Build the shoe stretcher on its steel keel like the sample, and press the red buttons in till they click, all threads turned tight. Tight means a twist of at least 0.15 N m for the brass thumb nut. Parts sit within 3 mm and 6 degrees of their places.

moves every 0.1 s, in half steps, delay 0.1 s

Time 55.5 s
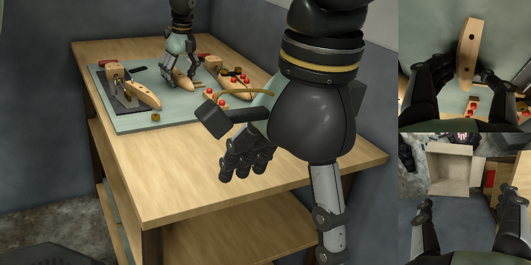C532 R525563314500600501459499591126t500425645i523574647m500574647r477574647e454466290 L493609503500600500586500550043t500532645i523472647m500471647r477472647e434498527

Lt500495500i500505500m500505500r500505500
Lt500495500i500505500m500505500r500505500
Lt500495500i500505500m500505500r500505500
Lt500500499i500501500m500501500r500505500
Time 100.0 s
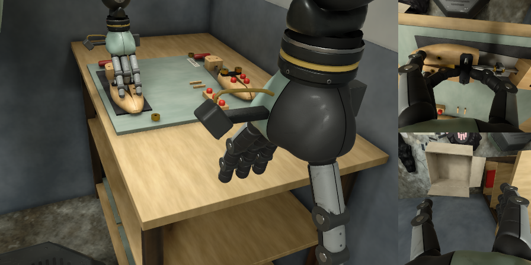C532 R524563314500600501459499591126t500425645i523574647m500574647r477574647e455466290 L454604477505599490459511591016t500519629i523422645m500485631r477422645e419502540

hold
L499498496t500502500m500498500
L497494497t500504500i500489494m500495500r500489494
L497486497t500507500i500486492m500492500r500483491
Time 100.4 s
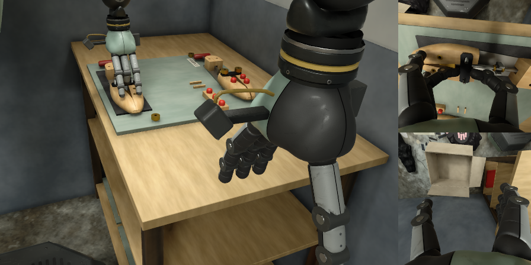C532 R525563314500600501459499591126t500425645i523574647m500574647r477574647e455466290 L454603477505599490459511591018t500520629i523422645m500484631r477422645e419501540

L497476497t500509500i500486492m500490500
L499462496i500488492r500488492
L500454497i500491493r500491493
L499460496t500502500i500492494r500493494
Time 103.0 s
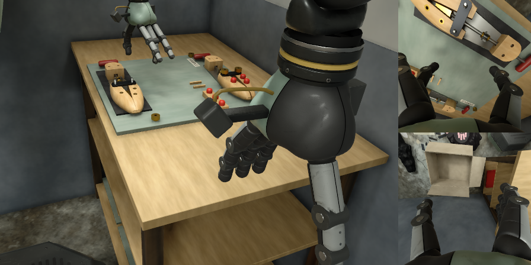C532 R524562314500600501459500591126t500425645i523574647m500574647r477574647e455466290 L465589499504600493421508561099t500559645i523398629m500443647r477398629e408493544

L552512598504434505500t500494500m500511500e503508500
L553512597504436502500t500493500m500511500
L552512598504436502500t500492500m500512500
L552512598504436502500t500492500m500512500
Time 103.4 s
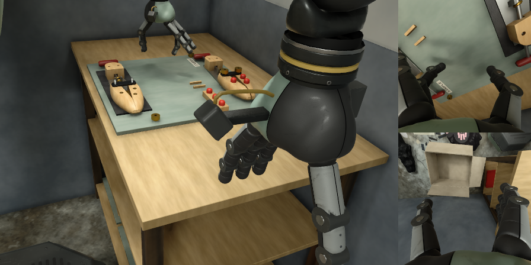C532 R525563314500600501459499591126t500425645i523574647m500574647r477574647e454466290 L477592521503600496402504517079t500553645i523398629m500456647r477398629e408495545

L553512597504436502500t500492500m500505500
L552512595504436502500t500491500m500504500
L551512593506438500500t500491500e561522467
L548512593506438500500t500491500
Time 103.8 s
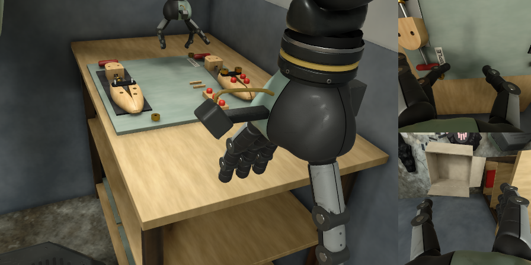C532 R525563314500600501459500591126t500425645i523574647m500574647r477574647e454466290 L489594544502600498405501469062t500544645i523398629m500464647r477398629e415499542

L542512583504442499500t500500499m500503500
L533516569504450499500t500500499m500501500e589540432
Re522496510 L522518547503464500500t500497500e581540431
L510520521503480500500t500497500m500503500
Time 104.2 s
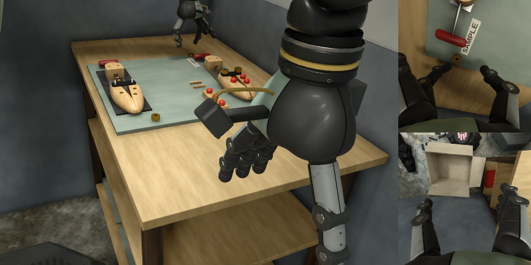C532 R525562314500600501459500591126t500425645i523574647m500574647r477574647e455466290 L498597563501600501425501434056t500540645i523398629m500466647r477397629e428503533

L498514504503492500500t500494499i500504504m500509498r500504504
Lt500498500i500499500m500499500r500499500
L487504490
Lr500499499
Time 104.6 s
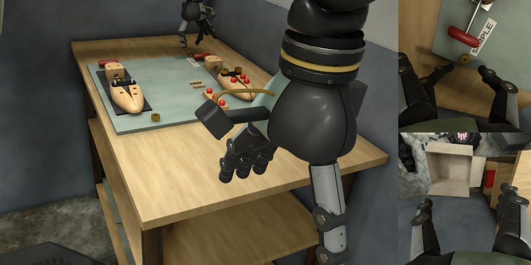C532 R525563314500600501459499591126t500425645i523574647m500574647r477574647e454466290 L500599565501600502429502429049t500536645i523398630m500470646r477398630e434506528

L487506488t500499500m500502500
L488516486502500499500t500495500m500505500
L488530486
L485538489502500499500t500495500m500505500
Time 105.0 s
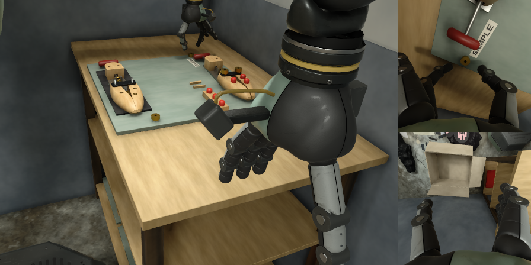C532 R525563314500600501459499591126t500425645i523574647m500574647r477574647e454466290 L501601565502600502429503430047t500534645i523398630m500470647r477399631e434507528

L488538489t500495500m500505500
L487530490t500495500m500505500
L487518490t500495500m500505500
L487510490t500495500m500505500
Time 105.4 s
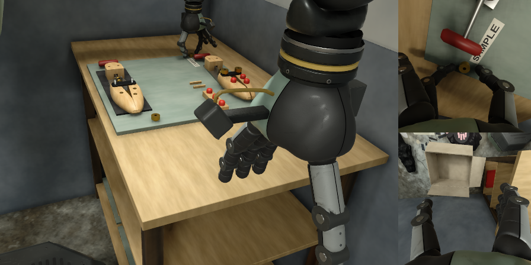C532 R525563314500600501459499591126t500425645i523574647m500574647r477574647e454466290 L501608565503600503429504430036t500529645i523398630m500476647r477399631e434511528

Lt500495500m500505500
Lt500495500m500505500
Lt500495500m500505500
Lt500494500m500505500
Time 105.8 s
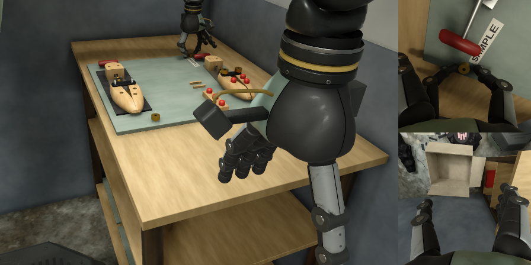C532 R524563314500600501459499591126t500425645i523574647m500574647r477574647e454466290 L500608564502600502429503430028t500526645i523398630m500481647r477399631e434512528

Lm500505500
Lt500494500m500505500
Lt500493499m500506500
Lt500493499m500506500
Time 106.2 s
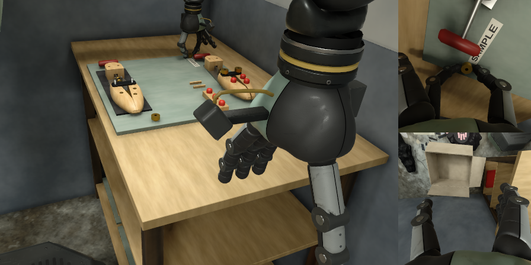C532 R524563314500600501459499591126t500425645i523574647m500574647r477574647e455466290 L500608564502600502429503430021t500525646i523398630m500486647r477399631e434512527

Lt500497499m500502499
Lt500492497i500501500m500507496r500499499
Lt500487496i500503503m500514493r500502502
Lt500483494i500506505m500518491r500506505
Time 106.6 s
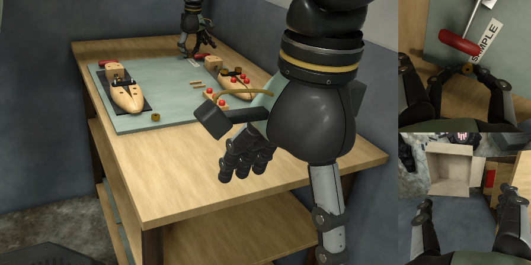C532 R524563314500600501459499591126t500425645i523574647m500574647r477574647e455466290 L500608564502600502429503430018t500525645i523400632m500489646r477400631e434512527

Lt500484495i500506505m500517492r500507506
L489504493i500507505r500507506
L489502493i500506504r500506504
L489498493i500505503r500504503
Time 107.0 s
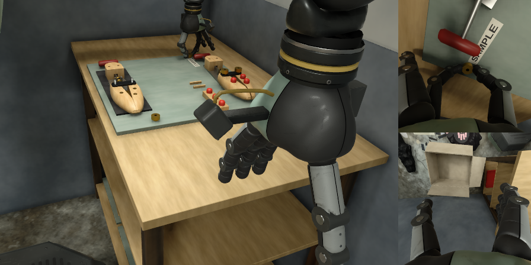C532 R524563314500600501459499591126t500425645i523574647m500574647r477574647e455466290 L500608564502600502429503430016t500524645i523408638m500490646r477408638e434512528

L489484491i500506503r500504503
L486470483500502500500i500506504r500504502
L475472461500508500500i500507504r500501501
L463478437500514500500
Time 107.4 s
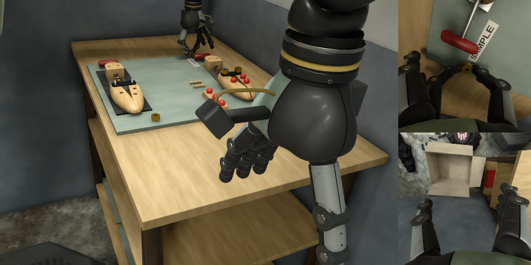C532 R525563314500600501459499591126t500425645i523574647m500574647r477574647e454466290 L500604563503600503428504431016t500523645i523414642m500489646r477413641e432509530

L455484420500520500500i500502501m500518492r500502501
L454484408500522500500i500502500r500501501
L451482400500524500500
L451482400500524500500i500502501r500501500
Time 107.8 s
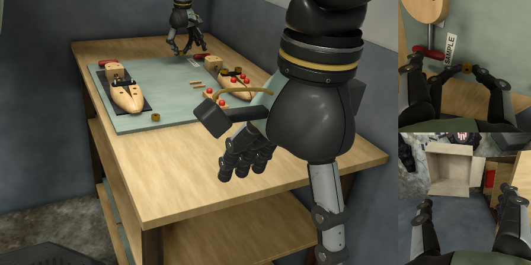C532 R524563314500600501459499591126t500425645i523574647m500574647r477574647e454466290 L491601546504600503418505442016t500522645i523419644m500489646r477413641e419503539

L451482400498524501500i500503501r500499500
L451482400498524501500r500501500
L453482401498524501500r500503501e493486504
L451484402498524501500e502486499
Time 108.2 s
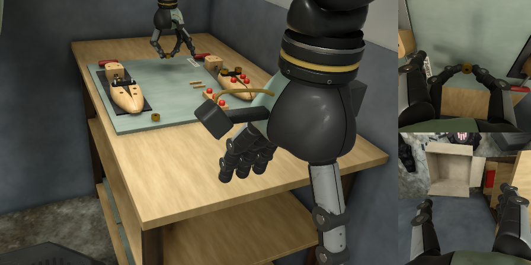C532 R525563314500600501459499591126t500425645i523574647m500574647r477574647e454466290 L481597525504600503409505458016t500522645i523423645m500489646r477414641e412501544

L451482400498524501500m500519491r500505502e505492496
L451484400500524500500r500505502e511482491
L453484401500524500500e517478489
L453480401498524501500e521482488
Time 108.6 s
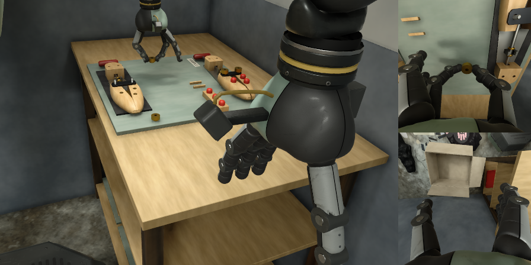C532 R524563314500600501459499591126t500425645i523574647m500574647r477574647e454467290 L470593504505600502403505476016t500522645i523423645m500489646r477420644e413496543

L454484403498524501500e525490484
L458488410498522501500e527496482
L467498431498516501500e522504486
L477510454500510500500
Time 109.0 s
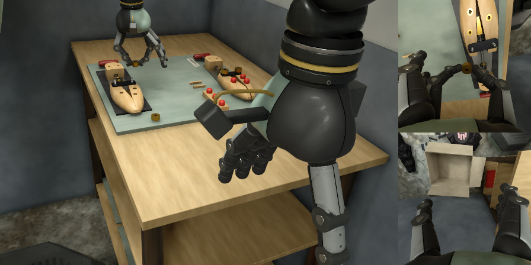C532 R525563314500600501459499591126t500425645i523574647m500574647r477574647e455466290 L461590484505600501400505493016t500522645i523423645m500489646r477421644e419492538

L489514478500506500500
L495506491
hold
L499500496
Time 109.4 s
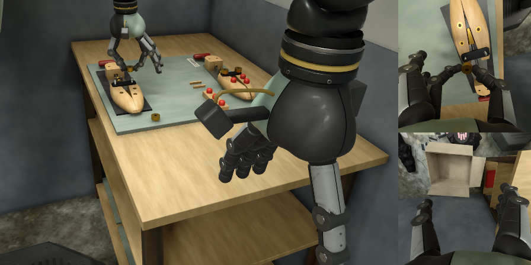C532 R525563314500600501459499591126t500425645i523574647m500574647r477574647e455466290 L459592481505600501400505496016t500522645i523423645m500489646r477421644e423493536

hold
L502508493
L505520488
L505526488
L502522493
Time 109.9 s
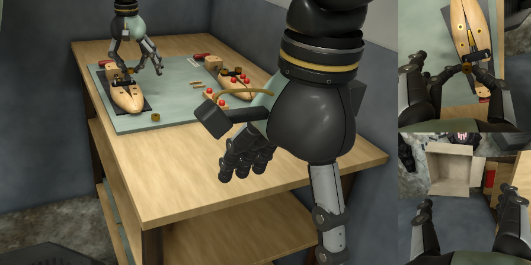C532 R524563314500600501459499591126t500425645i523574647m500574647r477574647e455466290 L460594480504600501400504496016t500522645i523423645m500489646r477421644e424494535

L499516496
hold
hold
hold
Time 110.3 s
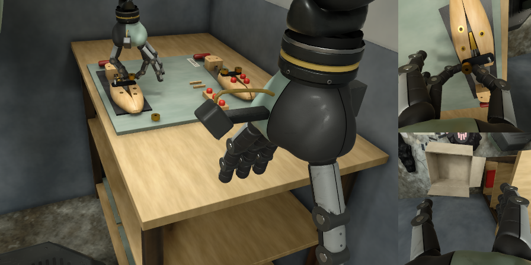C532 R525563314500600501459499591126t500425645i523574647m500574647r477574647e455466290 L460598479504600501400504496016t500522645i523423645m500489646r477421644e425497535

L499502496
L499504496
L499506496500510500500
L498506494500522500500
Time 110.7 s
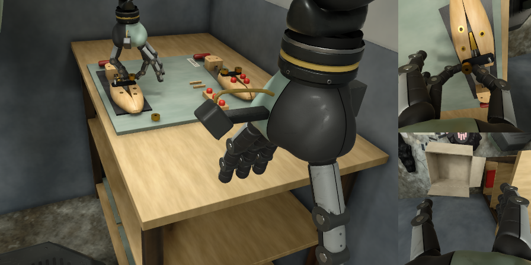C532 R525563314500600501459499591126t500425645i523574647m500574647r477574647e455466290 L460598479505600501400505496016t500522645i523423645m500489646r477421644e425497535

L498504494500542500500
L496502493500562500500e488498508
L496500493500584500500e487490509
L495500491501600502500
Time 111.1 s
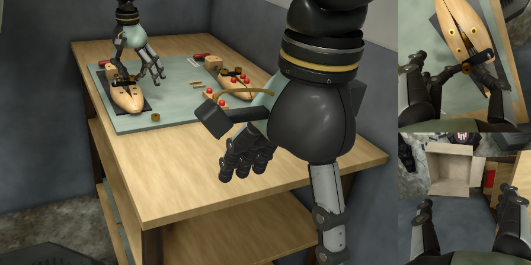C532 R525563314500600501459500591126t500425645i523574647m500574647r477574647e455466290 L460599479505600499404505527016t500522645i523423645m500489646r477421644e425497535

L494500492501610502500
L495500494498610501500e487496509
L493500495498610501500e491492502
L493500495500608500500e496492498
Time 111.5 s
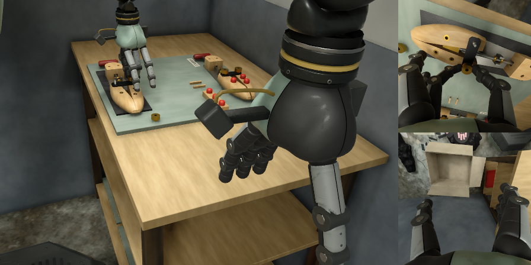C532 R525563314500600501459499591126t500425645i523574647m500574647r477574647e455466290 L459599479503600496451505587016t500522645i523423645m500489646r477421644e424494535

L493500495501610502500e497492503
L495500497501610502500e498492501
L493502498500612500500
L494500500500610500500e502488493
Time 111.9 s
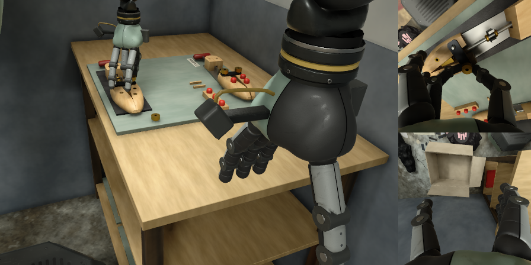C532 R525563314500600501459500591126t500425645i523574647m500574647r477574647e455466290 L459599479499600495530505595016t500522645i523423645m500489646r477421644e425491534

L494500500501610502500
L497500500501612502500
L497500500501612502500e508488491
L497500500500610500500
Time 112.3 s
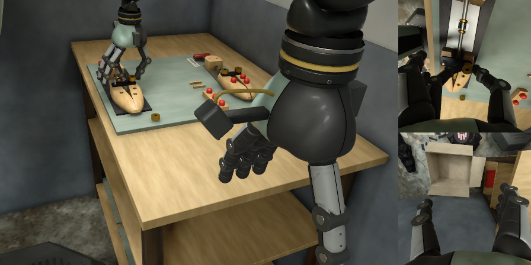C532 R525563314500600501459499591126t500425645i523574647m500574647r477574647e454466290 L458599479496600497591505542016t500523645i523423645m500489646r477421644e427487531

L498502501498610501500e505486490
L500500500501610502500
L500500500501610502500e505500496
L502500499500612500500e500512503
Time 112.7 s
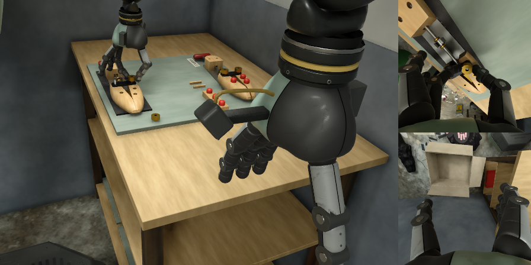C532 R524563314500600501459499591126t500425645i523574647m500574647r477574647e455466290 L458599480495600501592504462016t500523645i523423645m500489646r477421644e429483527

L502500499500608500500
L502500496500610500500
L502500496501610502500e496510508
L503500495501612502500e491520518
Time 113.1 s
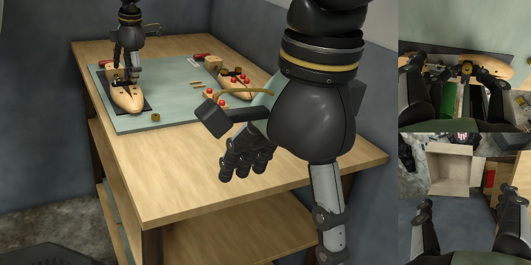C532 R525563314500600501459500591126t500425645i523574647m500574647r477574647e454466290 L459599481498600504535504406016t500523645i523423645m500489646r477421644e431482526

L502500493500610500500e488526520
L502500493500610500500
L500500494500608500500
L499500493501602502500
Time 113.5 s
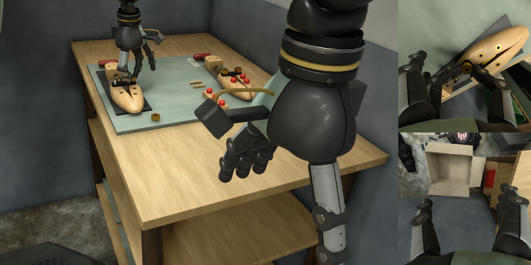C532 R525563314500600501459500591126t500425645i523574647m500574647r477574647e454466290 L460599480501600504454504411016t500522645i523423645m500489646r477421644e430484528

L499500493501564502500
L499500496500524500500
hold
hold
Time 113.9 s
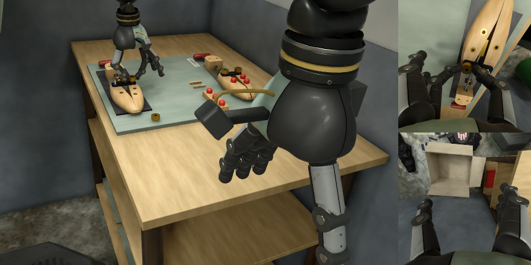C532 R525563314500600501459499591126t500425645i523574647m500574647r477574647e455466290 L460599480503600503418505444016t500522645i523423645m500489646r477421644e430483527

L499500496500494500500t500490497m500515493r500501501
L499500496500484500500t500497499m500505498r500501500
L497498497500460500500t500501500m500499500r500500499
L496498498500436500500r500499500
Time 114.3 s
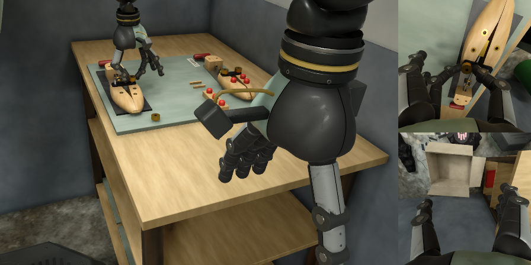C532 R525563314500600501459499591126t500425645i523574647m500574647r477574647e455466290 L460599480503600503421505439017t500522645i523423645m500488647r477422645e430483527

L496498498498412501500t500501500r500499500e493516511
L496500498498396501500m500500499
L496500498500390500500t500503500i500498499m500498500r500499499
L495502497499390498500t500505500i500490495m500493500r500491495
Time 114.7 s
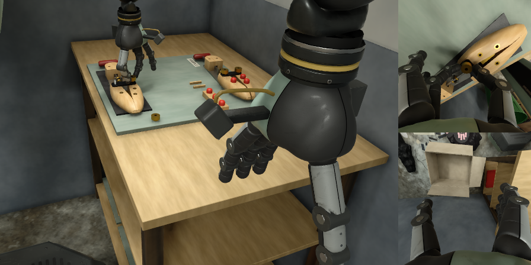C532 R525563314500600501459499591126t500425645i523574647m500574647r477574647e455466290 L460598481500600503471503404021t500524645i523423645m500486647r477421644e429485529

L495502497499388498500t500504500i500483491m500492500r500484491e487522516
L495500497500388500500t500501500i500486492r500484490
L495500494502388499500t500499500i500488492r500487491
L496502493500388497500t500498500i500490492r500491493
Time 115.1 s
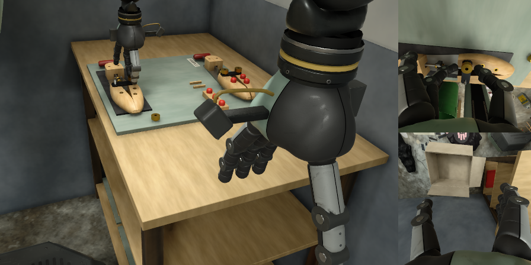C532 R524563314500600501459499591126t500425645i523574647m500574647r477574647e455466290 L459598481498600502550503414032t500528645i523409638m500479647r477407637e428489531

L498500494500388497500t500497500i500492494e483522520
L496500495502388499500i500495496
L498500491500388497500
L498502491500390497500t500499500r500499499e488520513
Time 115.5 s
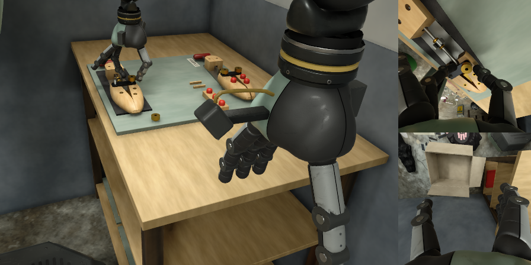C532 R524563314500600501459499591126t500425645i523574647m500574647r477574647e455466290 L458598480498600500598502480030t500525645i523398630m500478647r477399630e426493533

L500502494502390499500e491516511
L500500494502388499500
L500500494500390497500
L500500494502388499500e491518511
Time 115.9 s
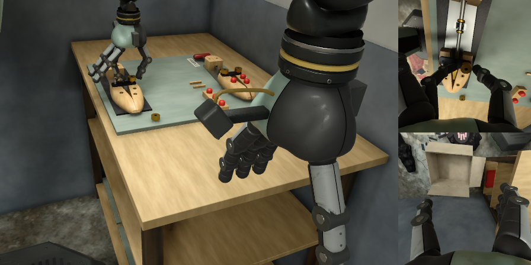C532 R525563314500600501459499591126t500425645i523574647m500574647r477574647e455466290 L458599479499600499581501559030t500525645i523398629m500478647r477398629e425496534

L500502494502390499500
L500502494502388499500e497496503
L500500497502388499500e497490500
L502498496502390499500
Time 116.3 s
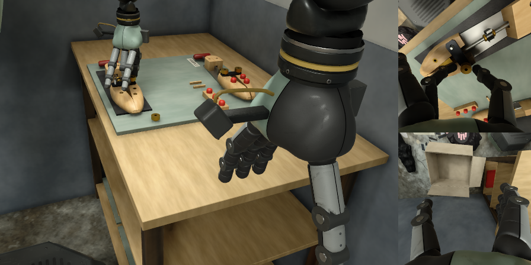C532 R524563314500600501459499591126t500425645i523574647m500574647r477574647e455466290 L459599479500600500510500599029t500525645i523398629m500478647r477398629e426498535

L499502496500388500500e494516505
L500502497500386500500e497496500
L499502498501388502500
L500502497501388502500e492510509
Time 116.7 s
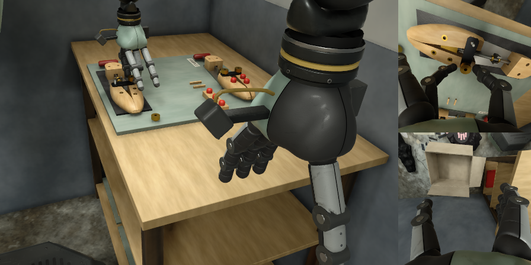C532 R525563314500600501459500591126t500425645i523574647m500574647r477574647e455466290 L459599479500600500434499575029t500525645i523398629m500478647r477398629e426497534

L499504498500390500500
L499502498500396500500e488516510
L497502497500436500500
hold
